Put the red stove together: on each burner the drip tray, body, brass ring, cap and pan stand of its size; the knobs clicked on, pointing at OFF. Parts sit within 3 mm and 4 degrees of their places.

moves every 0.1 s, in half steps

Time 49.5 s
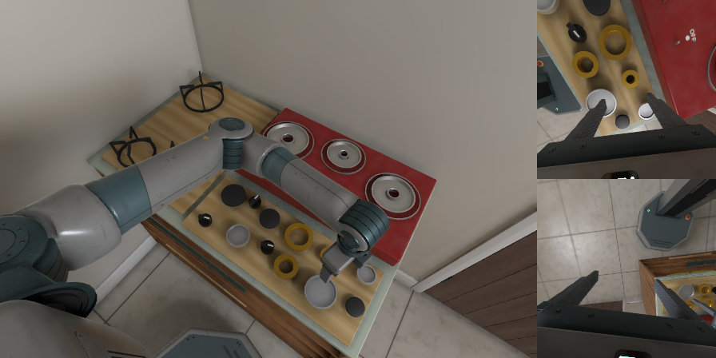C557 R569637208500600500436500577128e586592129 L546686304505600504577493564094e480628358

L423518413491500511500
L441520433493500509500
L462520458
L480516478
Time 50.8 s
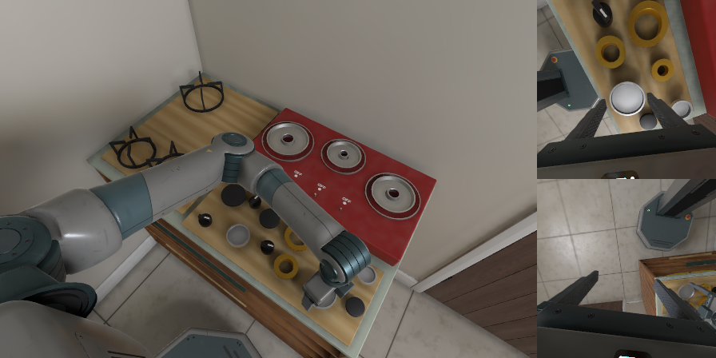C557 R569637208500600500436500577128e586592129 L537697292500600500577500564094e480637355

L496534500
L498518500
hold
hold
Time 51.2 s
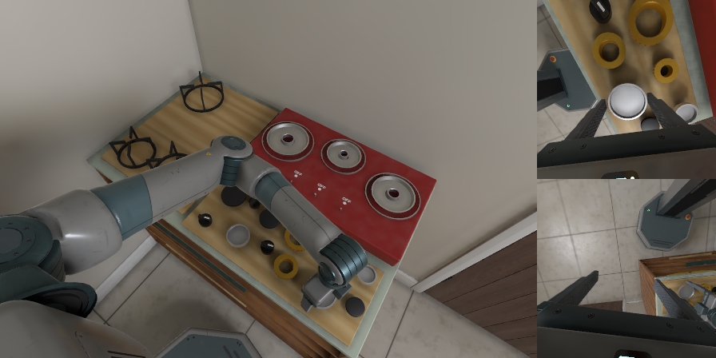C557 R569637208500600500436500577128e586592129 L537700292500600500577500564094e479639354

hold
L498498500500500500476
hold
hold
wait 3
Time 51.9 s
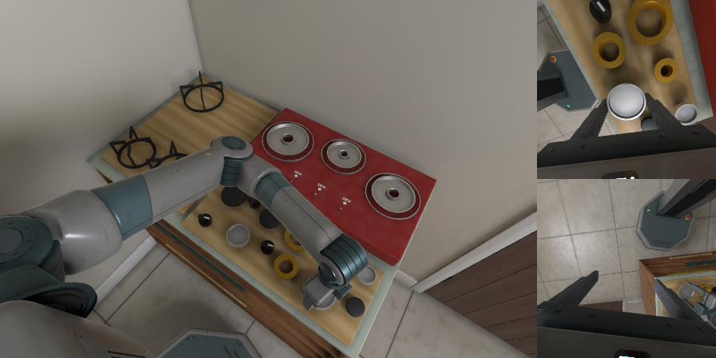C557 R569637208500600500436500577128e586592129 L537700292500600500577500564083e479639354

L498482504
L495464512
L492440535
L489424561
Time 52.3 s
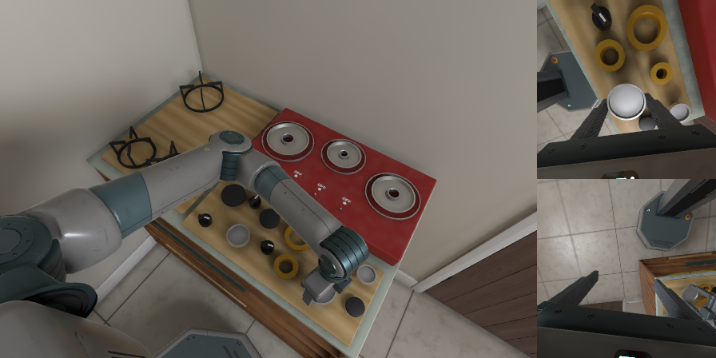C557 R569637208500600500436500577128e586592129 L536694295500600500577500564083e478636356

L486424591
L482434609
L481448623
L482458629
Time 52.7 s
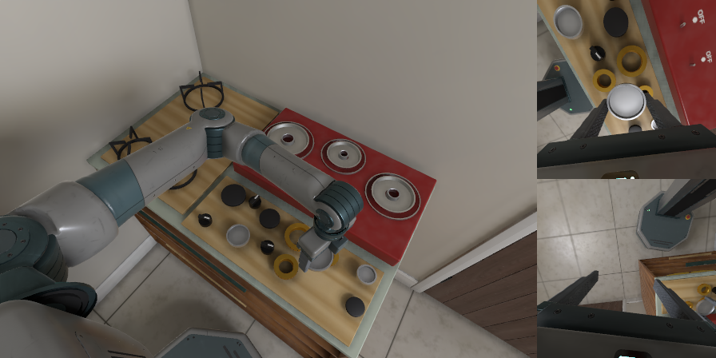C557 R569636208500600500436500577128e586592129 L534683314500600499577500564083e469628366

L480468631
L480474631
L480478633
L480478633
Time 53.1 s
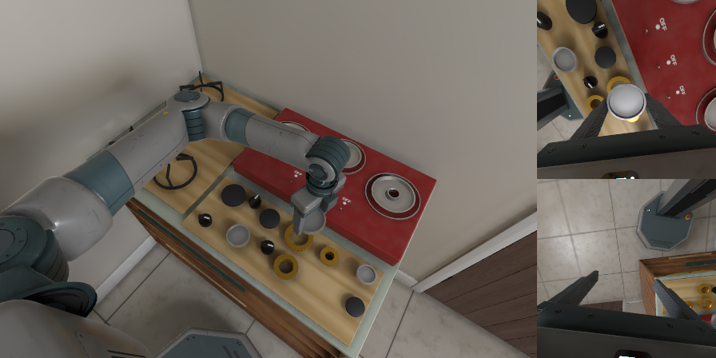C557 R569636208500600500436500577128e586592129 L531679337500600499577501564083e456622374

L480478633
L480478633
L480478635
L480478635e458470518
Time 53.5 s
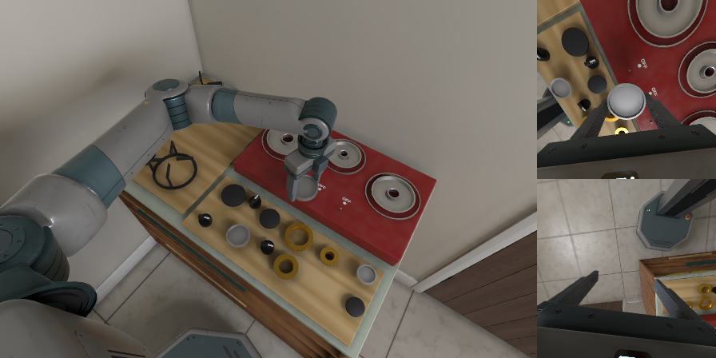C557 R569636208500600500436500577128e586592128 L527676360500600499577501564083e446618378

L480480633e466470514
L480480633
L480480633
L480480633
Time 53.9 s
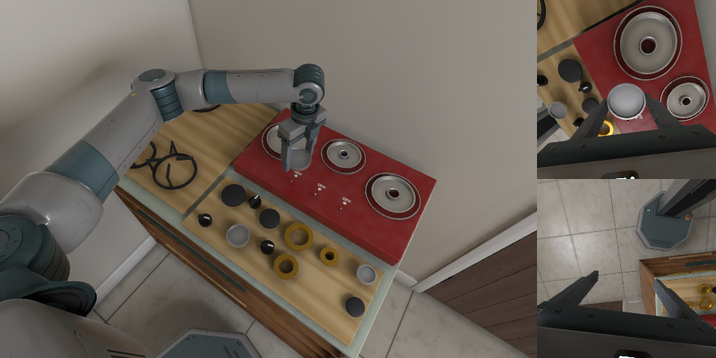C557 R569636208500600500436500577128e586592128 L524673380500600499577501564083e440613381

L480482633
L480488631
L483502625
L484518613
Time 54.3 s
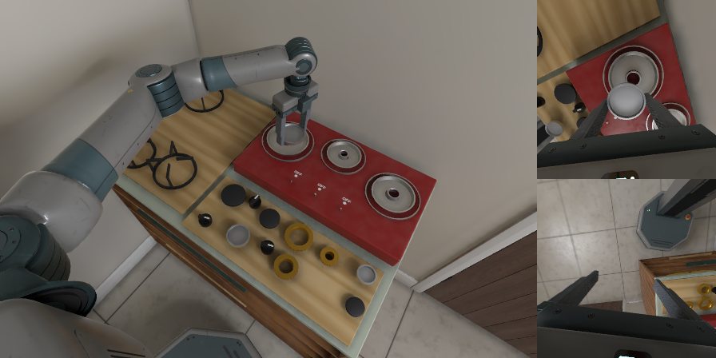C557 R569636208500600500436500577128e586592128 L521672406500600499577501564083e439610381

L487530581
L493534549
L496528520
L497518506
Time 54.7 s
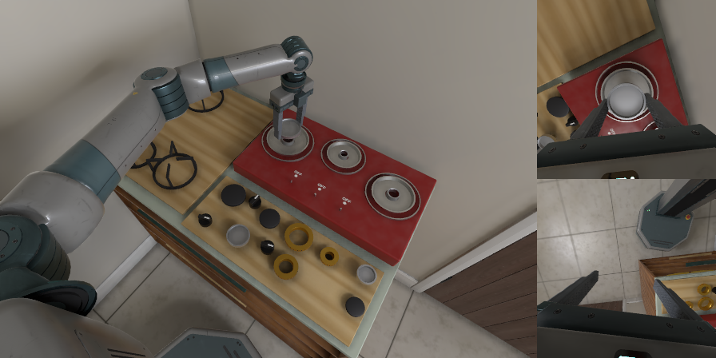C557 R569636208500600500436500577128e586592128 L520677414500600500577500564083e441612380

hold
hold
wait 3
L500498498
L500498496
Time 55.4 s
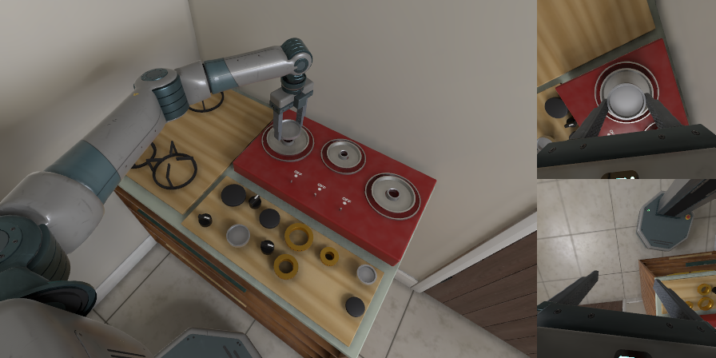C557 R569636208500600500436500577128e586592128 L520678414500600500577500564083e441612380

hold
hold
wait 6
L498510498500500502500
L500520498502500504500
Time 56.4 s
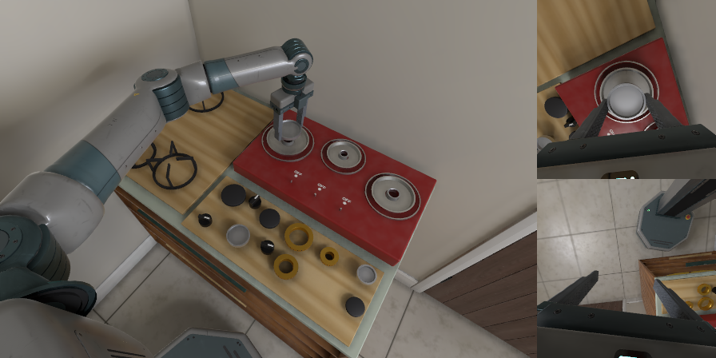C557 R569636208500600500436500577128e586592128 L520678414500600500577500564083e442613380

L500530498
L500528500
L496522500502500502500e510504497
L498516498
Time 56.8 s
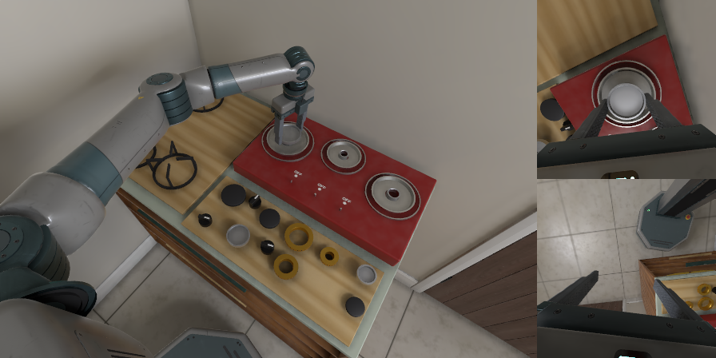C557 R569636208500600500436500577128e586592128 L520684414498600500577502564083e443615379

hold
hold
hold
L498500498500500500510
